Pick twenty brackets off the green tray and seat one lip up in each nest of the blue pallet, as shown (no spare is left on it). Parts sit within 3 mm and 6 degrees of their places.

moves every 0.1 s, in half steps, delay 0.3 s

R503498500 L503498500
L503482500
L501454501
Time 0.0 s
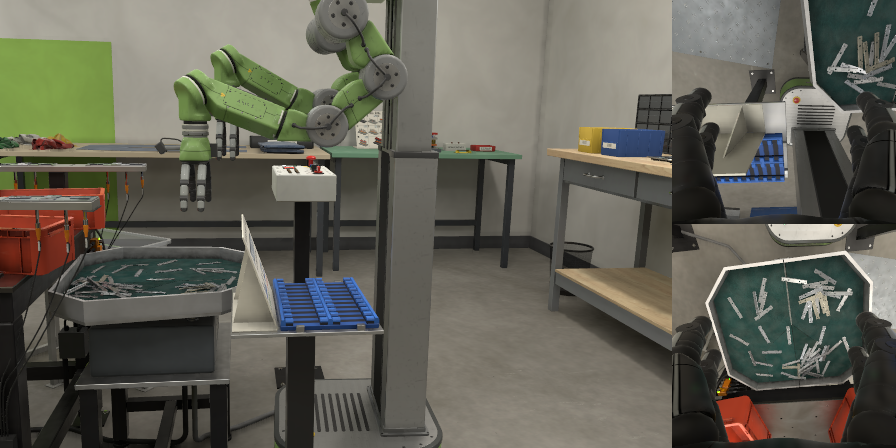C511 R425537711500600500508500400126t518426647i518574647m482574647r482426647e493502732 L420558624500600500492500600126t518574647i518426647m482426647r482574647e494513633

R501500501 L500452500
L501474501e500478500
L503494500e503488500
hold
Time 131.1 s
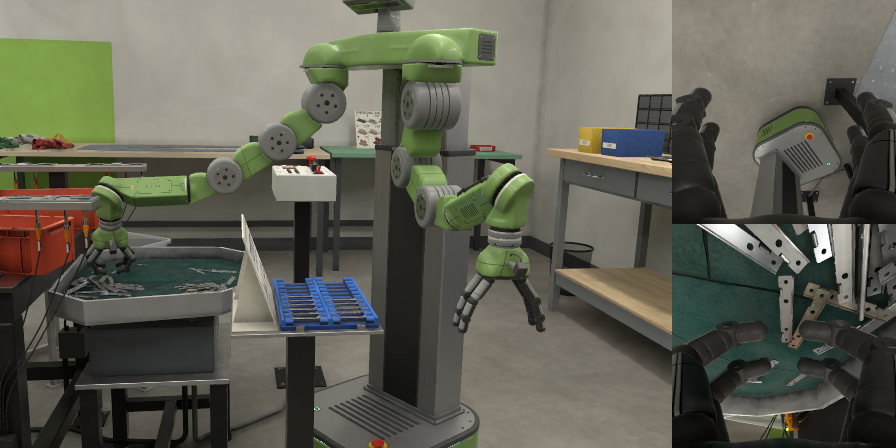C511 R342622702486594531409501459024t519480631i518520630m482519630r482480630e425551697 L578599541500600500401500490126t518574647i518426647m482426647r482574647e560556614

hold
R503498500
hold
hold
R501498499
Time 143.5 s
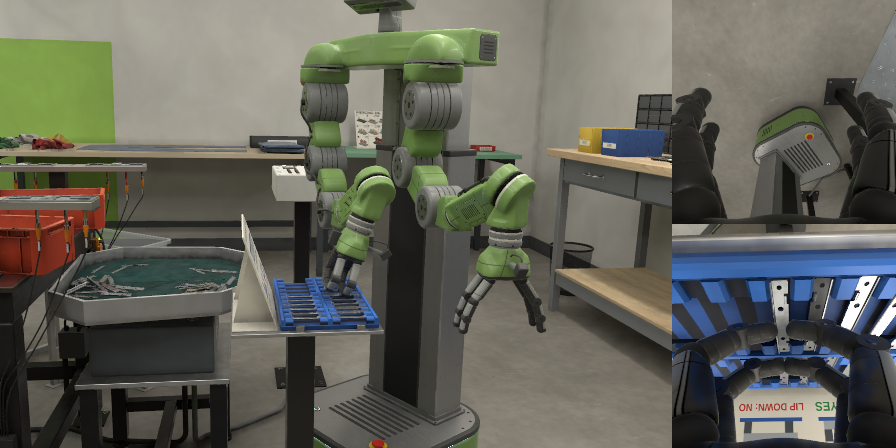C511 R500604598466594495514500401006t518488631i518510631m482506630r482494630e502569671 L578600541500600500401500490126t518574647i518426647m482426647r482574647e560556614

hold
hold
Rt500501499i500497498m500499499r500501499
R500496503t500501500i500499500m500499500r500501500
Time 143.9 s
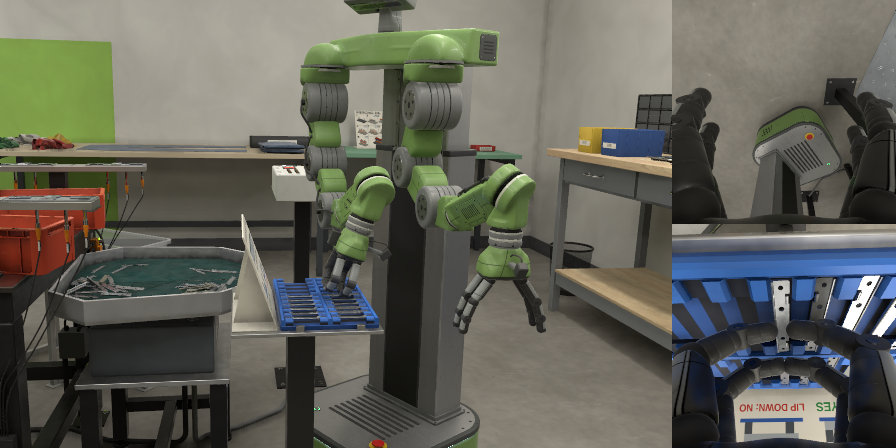C511 R500604598466594495514500401006t518488631i518510632m482506630r482494630e502569672 L578600541500600500401500490126t518574647i518426647m482426647r482574647e560556614

Rt500499500i500501500m500501500r500499500
R500496503t500498500i500502500m500502500r500498500
R500494503t500497500i500503500m500503500r500497500
R497490503t500495500i500506500m500507500r500492500
R491478513t500492500i500509499m500511500r500488500
R478468529t500495500
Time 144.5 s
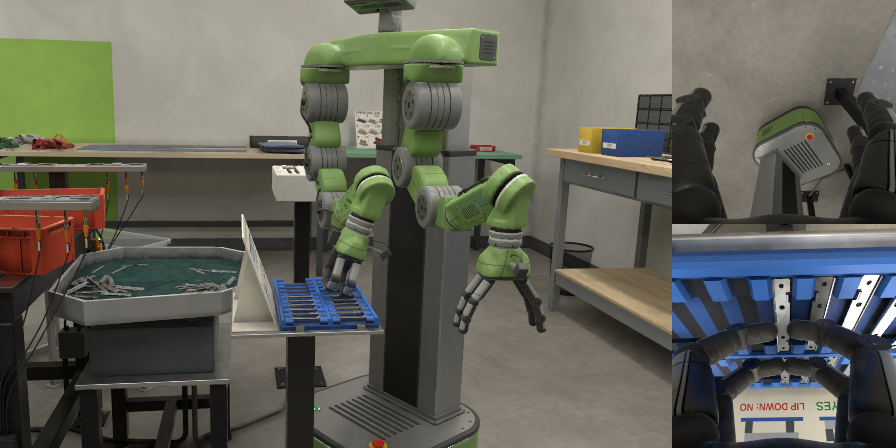C511 R500603598466594495514500401007t518487631i518511632m482508630r482493630e502569672 L578600541500600500401500490126t518574647i518426647m482426647r482574647e560556614

R454472558
R434484583i500502500
R420494598
R415500604
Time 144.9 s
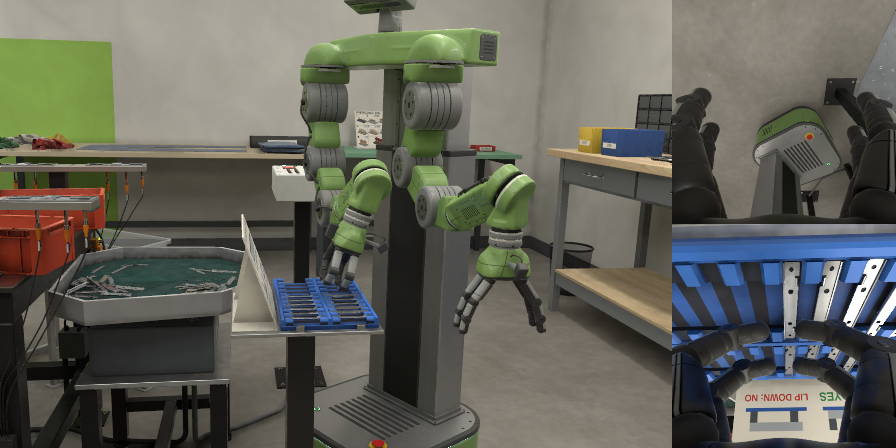C511 R497598602466594495515499401023t518480631i518519631m482518630r482482630e499568677 L578600541500600500401500490126t518574647i518426647m482426647r482574647e560556614

R415502604m500501500
R413502602504502501500
R404506586504504501500
R392512566504506501500
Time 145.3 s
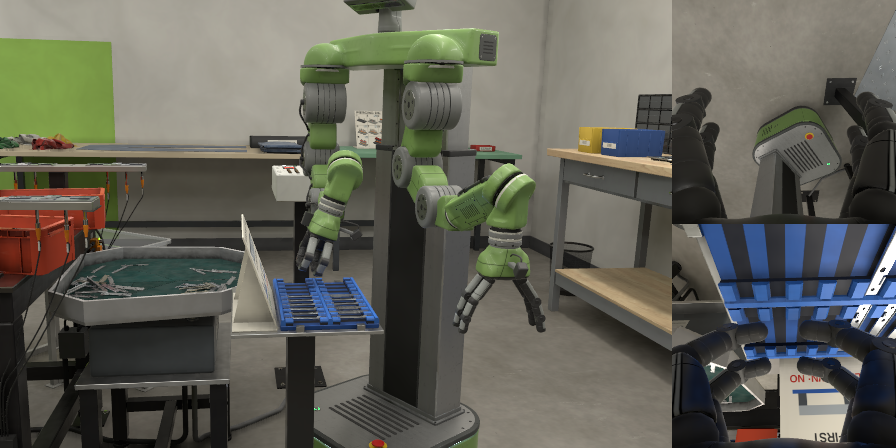C511 R480597622467594494515499401024t518480631i518520631m482519630r482480630e493571698 L578599541500600500401500490126t518574647i518426647m482426647r482574647e560556614

R380514544504508501500
R371514525506508503500
R366516515506508503500
R366518512504508504500
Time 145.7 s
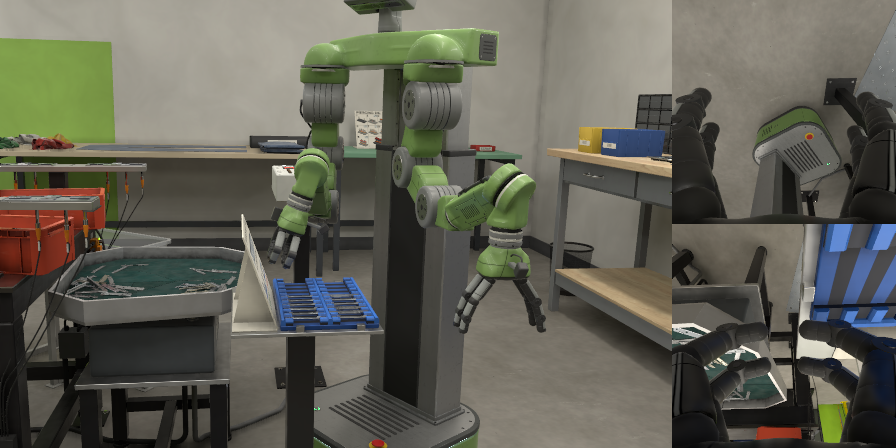C511 R459599639467594496512500401024t518480631i518520631m482520630r482480630e492574708 L578599541500600500401500490126t518574647i518426647m482426647r482574647e560556614

R369528515503508503500
R375538517503506503500
R378546526503506503500
R380546533503508503500
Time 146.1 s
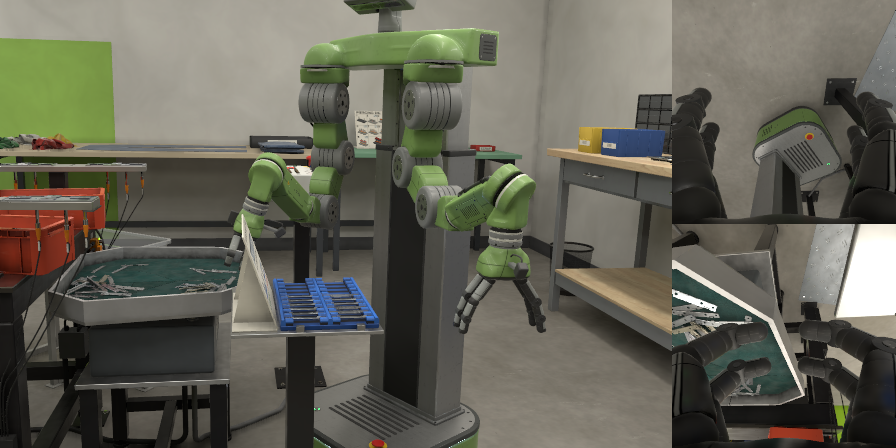C511 R432602642467594502506504400024t518480631i518520631m482520630r482480630e486576701 L578600541500600500401500490126t518574647i518426647m482426647r482574647e560556614

R377530539503508503500
R373512540504508504500
R373502540503508503500
R373500540503508503500
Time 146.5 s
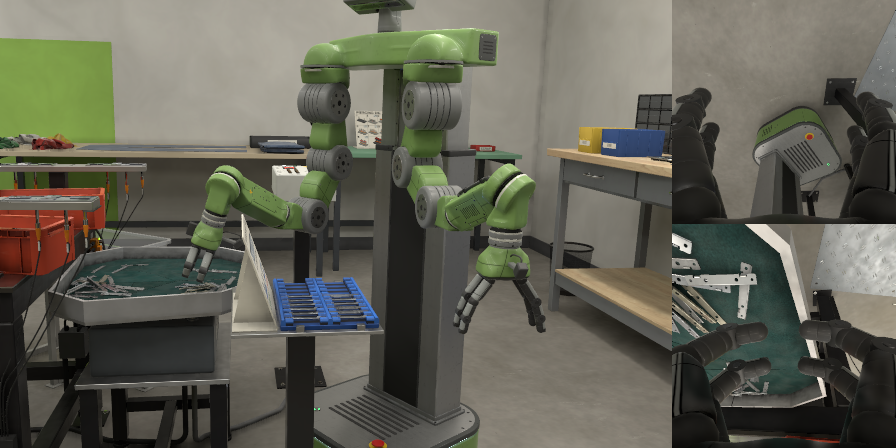C511 R407612648467594506501507400024t518480631i518520631m482520630r482480630e477577695 L578600541500600500401500490126t518574647i518426647m482426647r482574647e560556614

R370504540503506503500
R374510539503506503500
R380520538503506503500
R392528534503504503500
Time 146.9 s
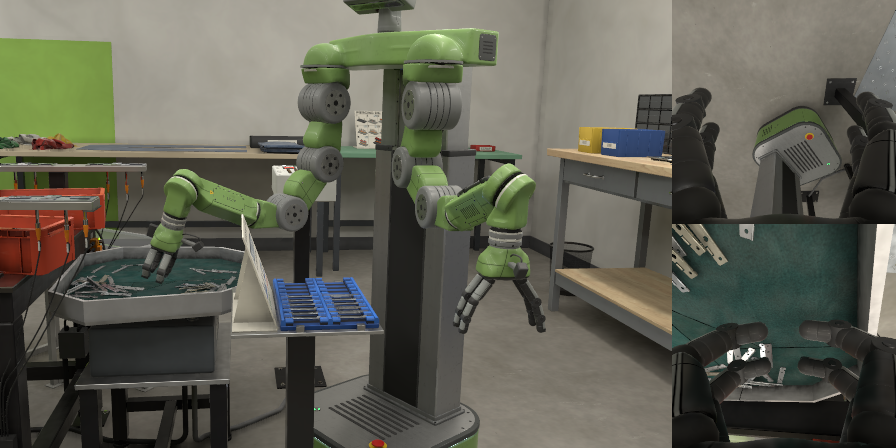C511 R383613655467594510496509401024t518480631i518520631m482520630r482480630e465574691 L578599541500600500401500490126t518574647i518426647m482426647r482574647e560556614

R422532526
R454530514
R480520506
R496506502499502501500
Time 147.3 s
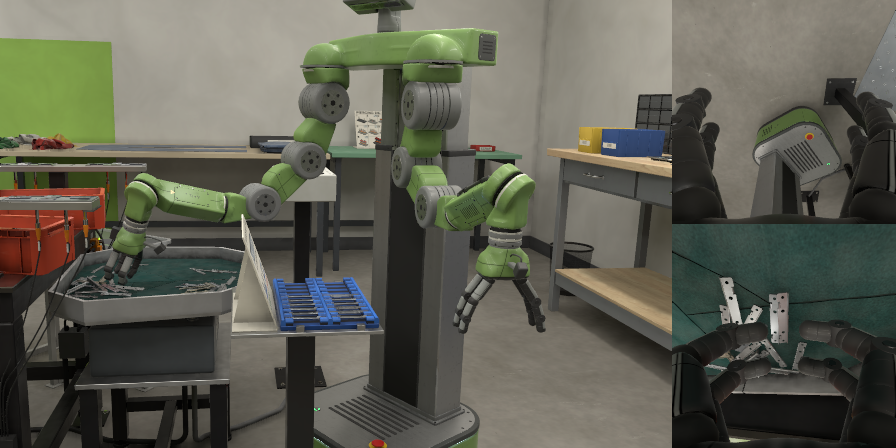C511 R358617663468594514492513401024t518480631i518520631m482520630r482480630e448566688 L578599541500600500401500490126t518574647i518426647m482426647r482574647e560556614

hold
hold
hold
hold
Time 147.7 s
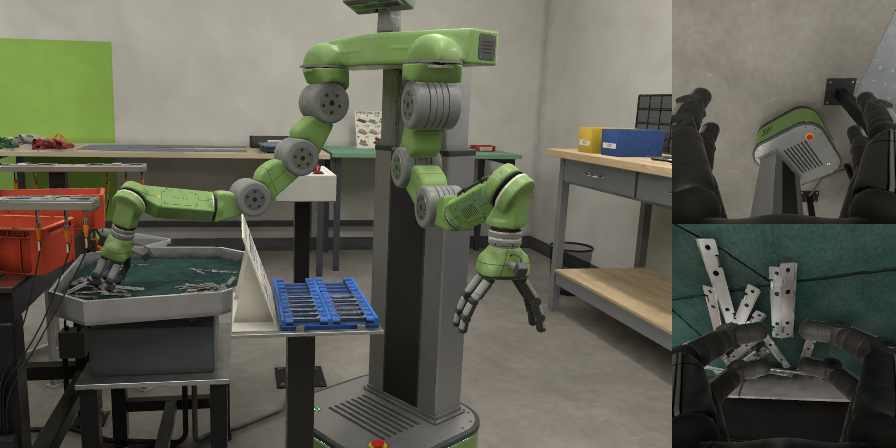C511 R352621664467593515491512401024t518480631i518520631m482520630r482480630e443564687 L578599541500600500401500490126t518574647i518426647m482426647r482574647e560556614

hold
R500500500
Re501472499
hold
Re501474501
R501498501e503474500
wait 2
R500516503496500502500t501505500i500495500m500496500r500505500
R499530501493500502500
R500530503494500500500i500495500m500496500
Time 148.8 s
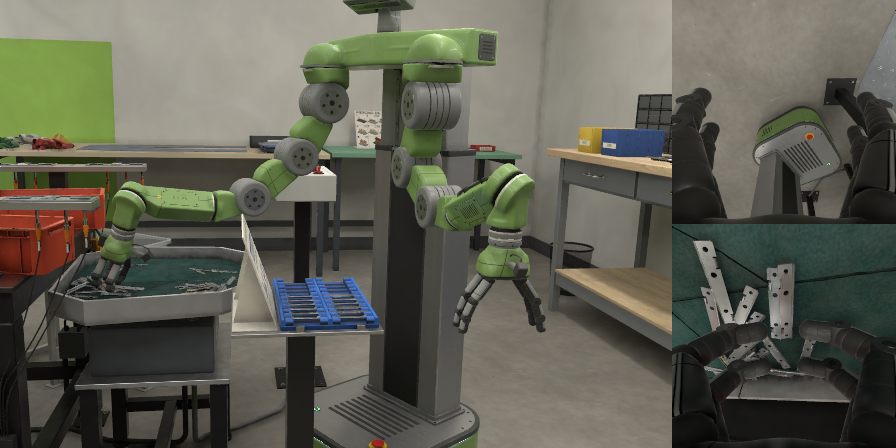C511 R352622664467593514491512401024t518480631i518520631m482520630r482480630e443564687 L578599541500600500401500490126t518574647i518426647m482426647r482574647e560556614

R499516501t500503500i500495500m500495500r500505500
Ri500495500r500505500
Rt500503500i500495500m500496500
Rt500503500i500495500m500495500r500505500
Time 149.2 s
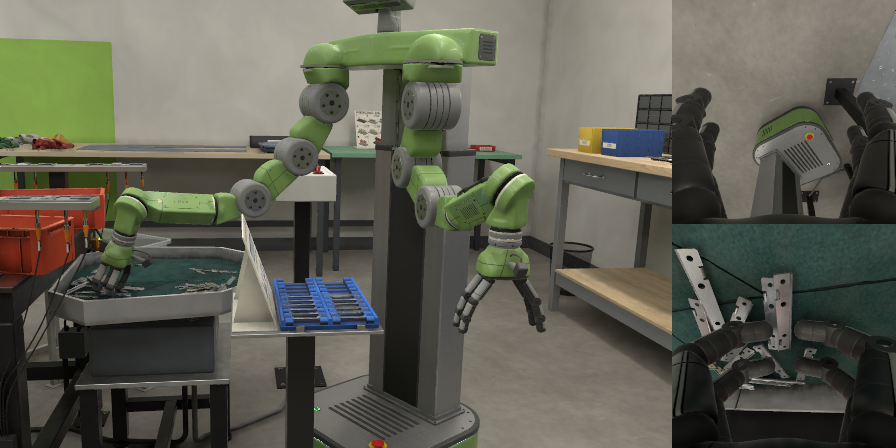C511 R352626664467594512491509401015t519484631i518516631m482517630r482484630e443565688 L578599541500600500401500490126t518574647i518426647m482426647r482574647e560556614

Rt500503500i500498500r500505500
Rt500498500i500501500m500495500r500505500
Ri500501500m500495500r500505500
Rm500495500
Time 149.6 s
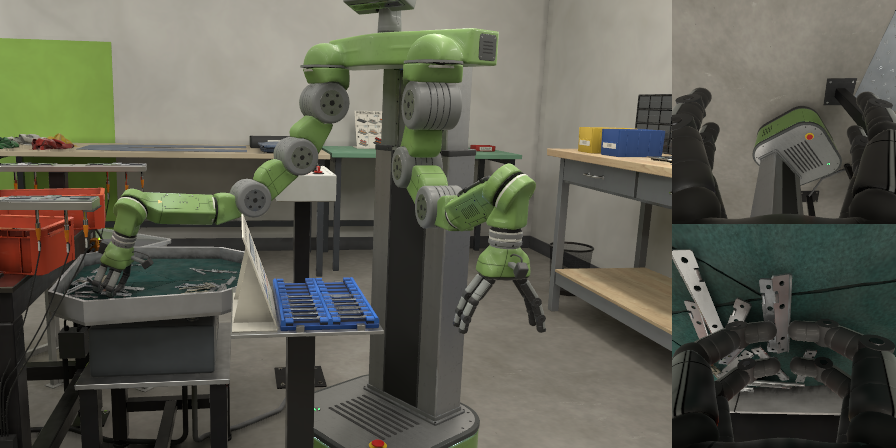C511 R352627664467594511491509401007t519487630i518511630m482512630r482489630e443564688 L578599541500600500401500490126t518574647i518426647m482426647r482574647e560556614

R503504503t500501500i500499500m500499499r500501499
Rt500504500i500496499m500497497r500504497
R503502503t500506498i500493497m500494495r500507495
R501496501i500492496m500493495r500508495
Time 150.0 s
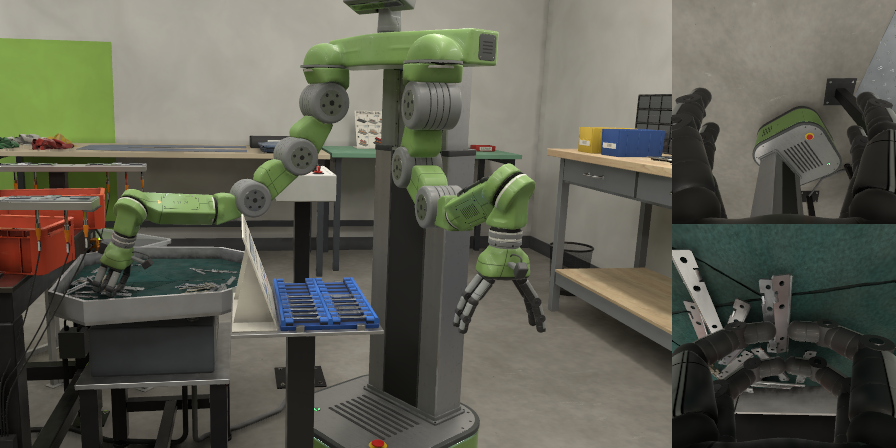C511 R352627664467594511491509401008t519486629i518511629m482507631r482494631e443564688 L578599541500600500401500490126t518574647i518426647m482426647r482574647e560556614

R501488501t500505498i500491496m500493496
R501472501i500492496m500494497r500506497
R501462501t500503499i500495498m500497499r500503499
R501472501i500496498
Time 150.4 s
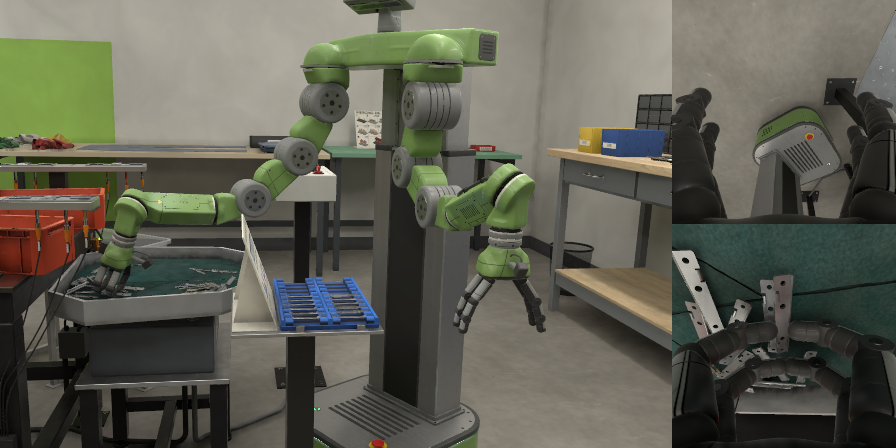C511 R352627664467594511491509401007t519488630i518511630m482507629r482495629e443565688 L578599541500600500401500490126t518574647i518426647m482426647r482574647e560556614

Ri500497499
hold
hold
R517482497
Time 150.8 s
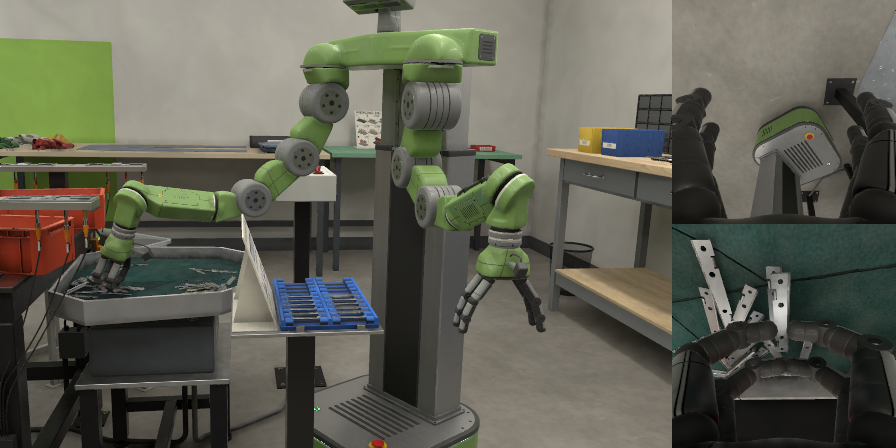C511 R352621664467594511491509401006t519488631i518510630m482507630r482495630e444564688 L578599541500600500401500490126t518574647i518426647m482426647r482574647e560556614

R538466489
R573462477497496500500i500495497
R601468468497494500500t500503498m500496498r500504498
R620478462499494499500t500504497i500494496m500495497r500505497
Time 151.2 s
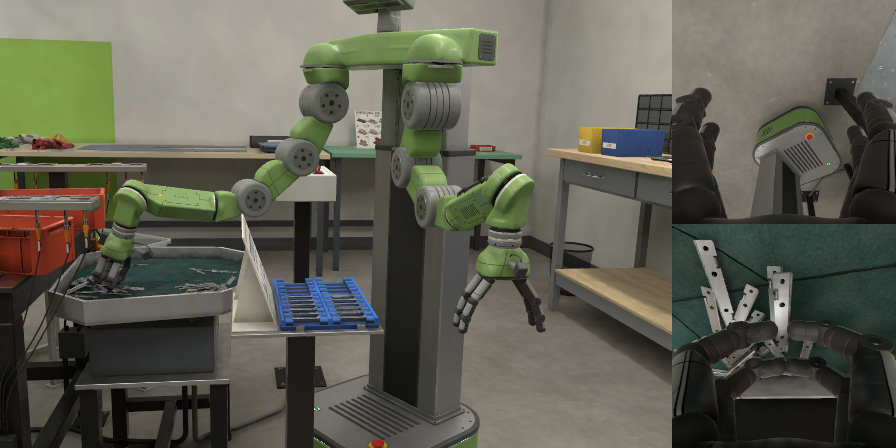C511 R354619664467594511491509401006t519488631i518511631m482507630r482495630e446566688 L578599541500600500401500490126t518574647i518426647m482426647r482574647e560556614

R626486459499494499500i500493496m500494497
R629496458497492497500t500505497i500492496m500493497r500507496
R630500460497492497500m500493497
R629496461498492496500m500493496
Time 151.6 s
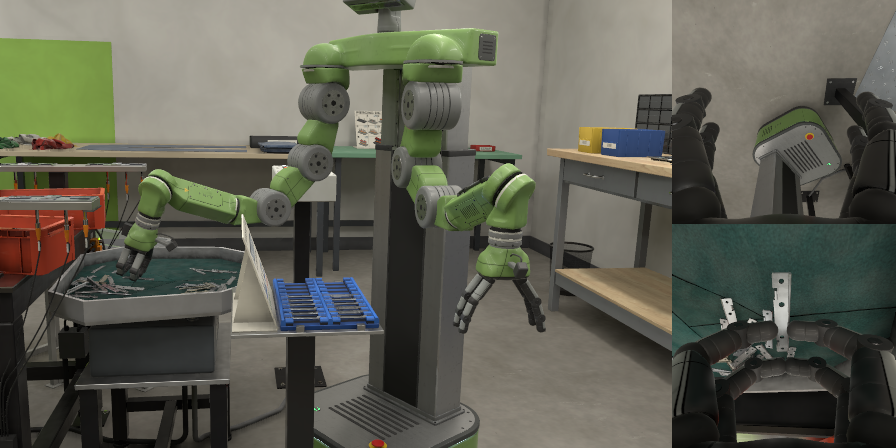C511 R372613658466594508495507400006t519488631i518510630m482507630r482495630e458572690 L578599541500600500401500490126t518574647i518426647m482426647r482574647e560556614

R626490461498490496500t500506496
R623474461497490497500
R620458464497492497500
R621452476497492497500
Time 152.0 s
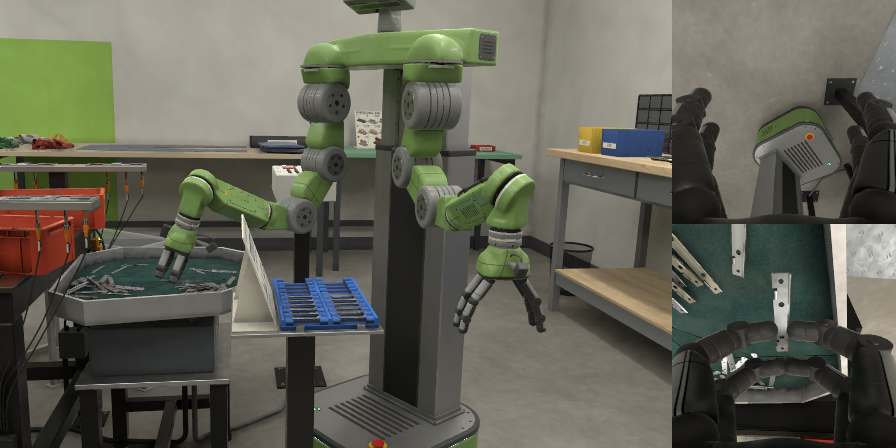C511 R398612649466594505500505400006t519488631i518510630m482506630r482495630e475577694 L578599541500600500401500490126t518574647i518426647m482426647r482574647e560556614

R625456485497492497500
R629468494497492497500
R631480497497492497500
R634490496498492496500
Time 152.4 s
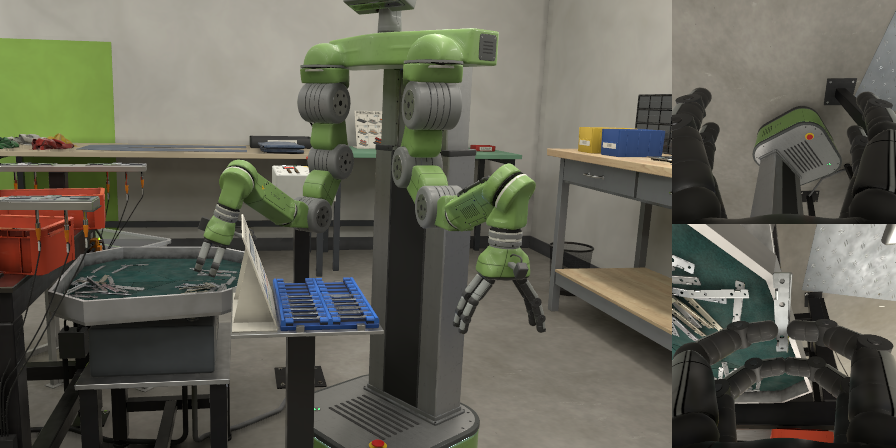C511 R424604641466594501507503400006t519488630i518510631m482506630r482495630e485577699 L578600541500600500401500490126t518574647i518426647m482426647r482574647e560556614

R633492492498492496500
R622490469498494496500
R610488441
R584492409
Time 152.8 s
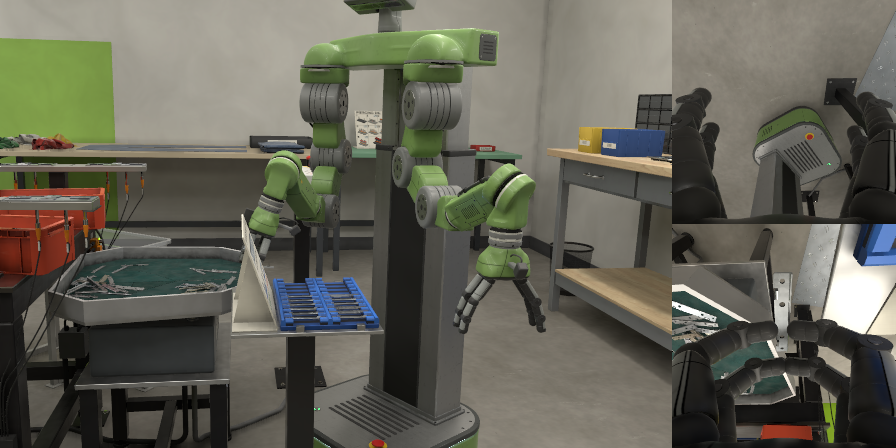C511 R451599640466594497513501401006t519488630i518511631m482506630r482495630e491575707 L578600541500600500401500490126t518574647i518426647m482426647r482574647e560556614

R560498389
R532502380
R511504388497498497500
R494514415
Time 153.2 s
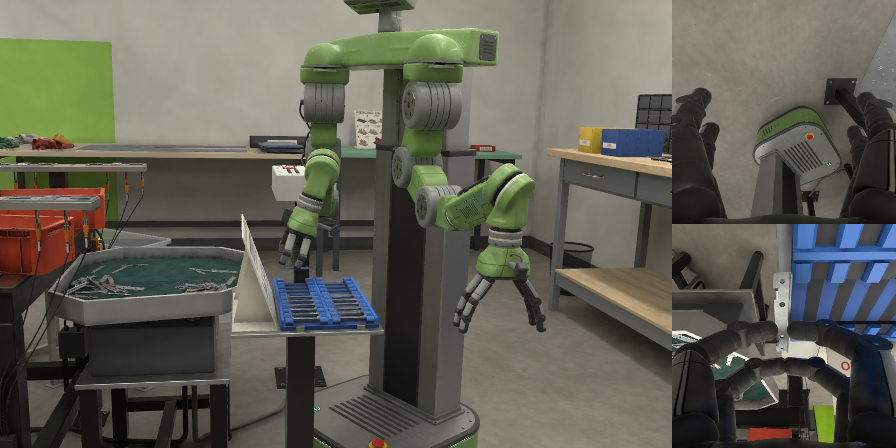C511 R473597628467594496515501401006t519488630i518511631m482506630r482495630e492571700 L578599541500600500401500490126t518574647i518426647m482426647r482574647e560556614

R485524448
R488526475
R493520490
R497510497
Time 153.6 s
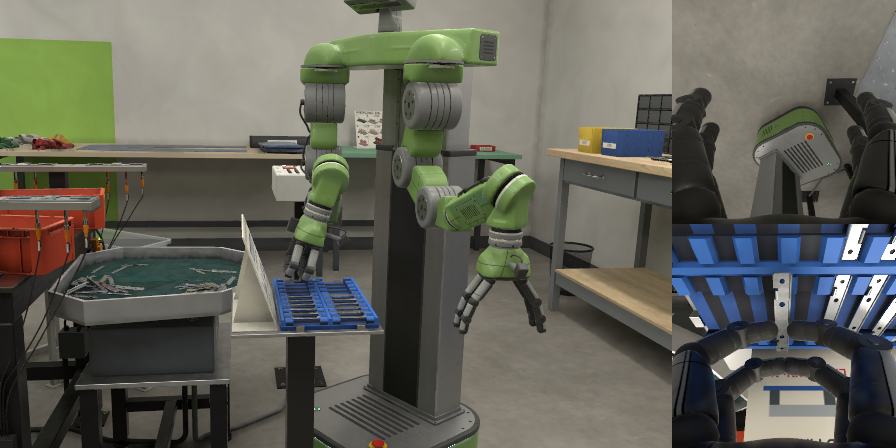C511 R476600604468595496516501401006t519488630i518511631m482506630r482495630e493571677 L578600541500600500401500490126t518574647i518426647m482426647r482574647e560556614

R499504501t500504498i500494497m500496498r500505498
Rt500502499i500496498m500498499r500503499
hold
Rr500503498
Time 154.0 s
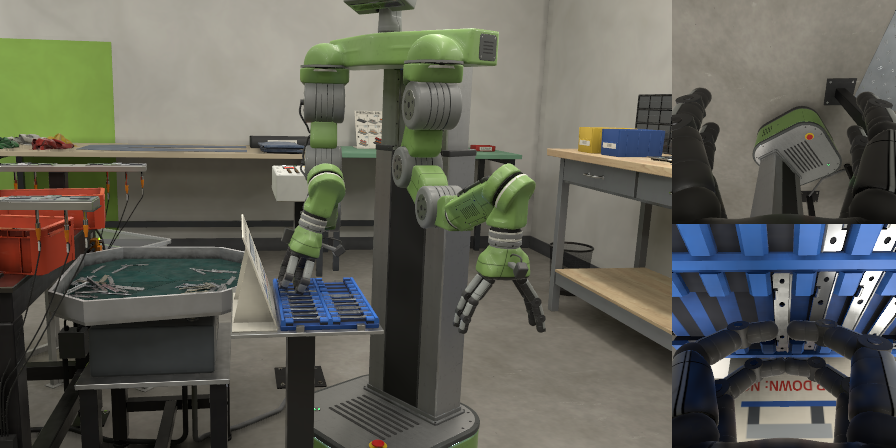C511 R475604601468595495516500401006t519488630i518511631m482506630r482495630e493572676 L578599541500600500401500490126t518574647i518426647m482426647r482574647e560556614

Re500464508
R500498503
hold
hold
